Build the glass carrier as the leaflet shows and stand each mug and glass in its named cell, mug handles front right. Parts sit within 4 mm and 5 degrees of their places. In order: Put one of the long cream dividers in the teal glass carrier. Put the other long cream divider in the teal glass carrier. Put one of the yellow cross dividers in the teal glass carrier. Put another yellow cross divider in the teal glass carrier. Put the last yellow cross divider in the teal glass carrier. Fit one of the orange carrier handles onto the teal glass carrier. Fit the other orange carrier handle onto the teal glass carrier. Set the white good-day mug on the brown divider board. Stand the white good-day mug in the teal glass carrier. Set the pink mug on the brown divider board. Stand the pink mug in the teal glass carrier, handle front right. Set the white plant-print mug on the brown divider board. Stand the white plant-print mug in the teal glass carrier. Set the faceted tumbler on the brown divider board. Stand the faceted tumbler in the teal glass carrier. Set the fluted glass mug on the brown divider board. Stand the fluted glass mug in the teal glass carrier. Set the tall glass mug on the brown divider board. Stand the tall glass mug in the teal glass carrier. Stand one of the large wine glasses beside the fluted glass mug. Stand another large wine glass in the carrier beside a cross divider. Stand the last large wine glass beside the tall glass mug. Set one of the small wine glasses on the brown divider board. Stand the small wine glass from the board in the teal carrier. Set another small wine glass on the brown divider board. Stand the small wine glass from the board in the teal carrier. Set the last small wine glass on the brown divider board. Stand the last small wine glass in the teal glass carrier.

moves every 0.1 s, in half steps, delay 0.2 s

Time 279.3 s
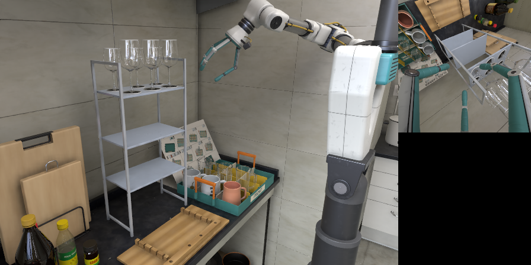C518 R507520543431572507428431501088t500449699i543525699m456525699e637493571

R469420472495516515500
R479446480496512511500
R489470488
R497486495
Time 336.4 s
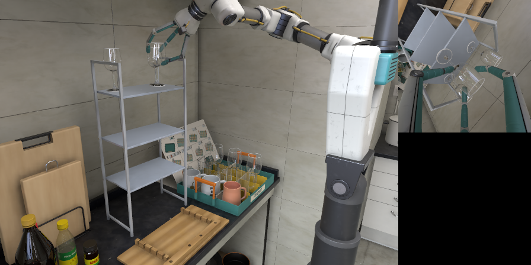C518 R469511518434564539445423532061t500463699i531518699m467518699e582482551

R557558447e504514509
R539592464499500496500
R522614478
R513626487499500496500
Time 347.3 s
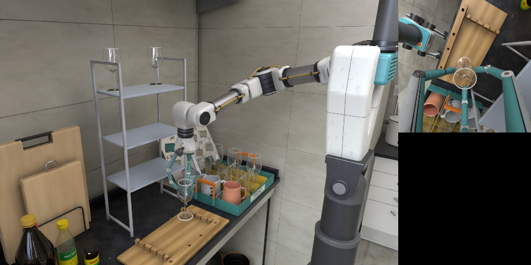C518 R495629509499600500424499566052t500468699i529516699m472517700e575535551

R585444591500504500500e596462566
R585446591500504498500e598460559
R585446591500504498500e601460552
R585446591500504498500e605468545
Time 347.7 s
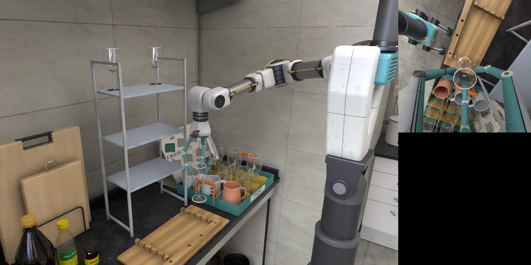C518 R508620523499600500426499567052t500468699i529516699m472517700e592528563

R585448591501504498500e606468539
R585448591502504500500e606466532
R586452593502504500500i485493497m514491496
R586456593500506498500
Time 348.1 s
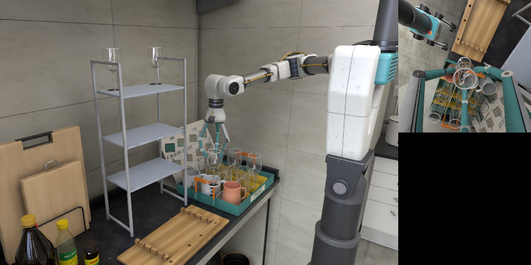C518 R523611540499600500428499569052t500468699i529516699m472517700e611522571

R588458594
R588462594500504498500
R588466596502504500500e603480502
R588470594502504500500
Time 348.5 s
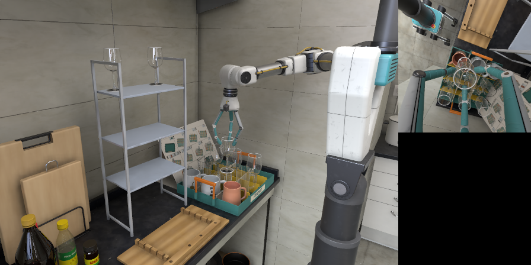C518 R540603560499600500430500571052t500468699i529517699m472517699e631519573

R588472596500506500500
R590476596
R591478598500504498500
R591478598501504498500
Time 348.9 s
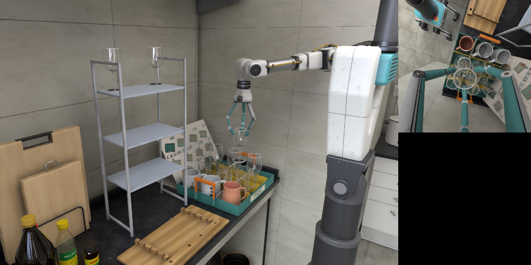C518 R556599577499600499432500573052t500468699i529517699m472517699e648516573

R591478598501504498500
R588480596502506500500e562490485
R590488596
R585504591502504500500
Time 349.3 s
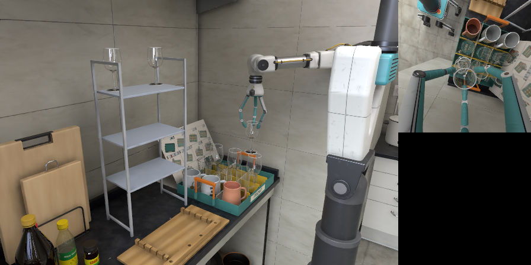C518 R570596593499600499433500575052t500468699i529517699m472517699e660516570

R566544569
R541586542
R516618517502502500500
R503628503
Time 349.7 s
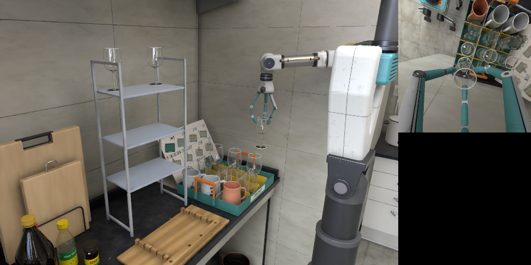C518 R583600608499600500435500576052t500468699i529517699m471517699e666517568

R500624498
R501612496500500500500e475524506
R501584496
R499556496
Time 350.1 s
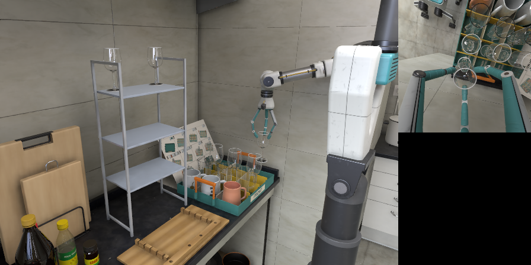C518 R585625610500600499436500577052t500468699i529517699m471517699e662522569

R499528496
R501510496
hold
hold
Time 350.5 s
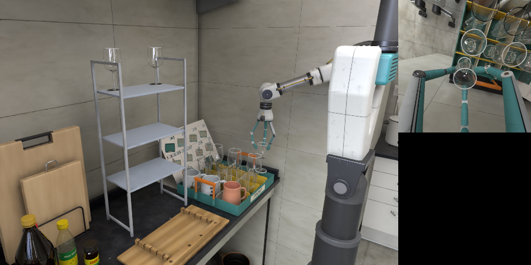C518 R584633610500600499436500576052t500468699i529517699m471517699e660524570

hold
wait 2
Ri486492496m515492496
R499494496
hold
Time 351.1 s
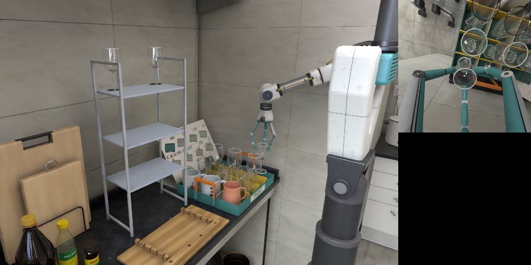C518 R584633610500600500436500576052t500468699i529517699m472517699e660524570

hold
R501508498
R504522499
R504536499
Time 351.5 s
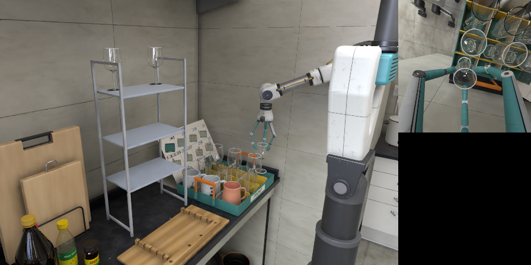C518 R584633610499600500436500576052t500468699i529516699m472517699e660524570

R501542498
R501544498
R501544496
R501536498
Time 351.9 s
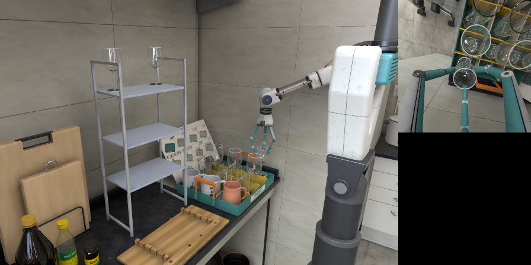C518 R585641610500600499436500576052t500468699i529516699m472517699e658527570

R501528496
R500518498502500501500
R499516496
hold
